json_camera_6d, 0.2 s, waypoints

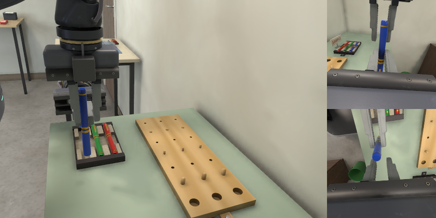R -139 10 446, -7 90 43, 94 -8 32, 22. L -159 19 494, 35 42 -83, -93 10 -34, 13. Base. Camera 374, 6 -90 -43
{"right": {"position": [-0.139, 0.010, 0.446], "rotation": [-0.323, -0.426, 0.845, 0.944, -0.083, 0.319], "gripper": 0.022}, "left": {"position": [-0.159, 0.019, 0.494], "rotation": [0.061, -0.900, -0.431, -0.933, 0.101, -0.345], "gripper": 0.013}, "base": [0.000, 0.000, 0.000]}

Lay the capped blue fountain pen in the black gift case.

{"right": {"position": [-0.108, 0.011, 0.407], "rotation": [-0.323, -0.424, 0.846, 0.944, -0.084, 0.319], "gripper": 0.022}, "left": {"position": [-0.159, 0.021, 0.498], "rotation": [0.085, -0.868, -0.490, -0.933, 0.103, -0.344], "gripper": 0.010}, "base": [0.000, 0.000, 0.000]}
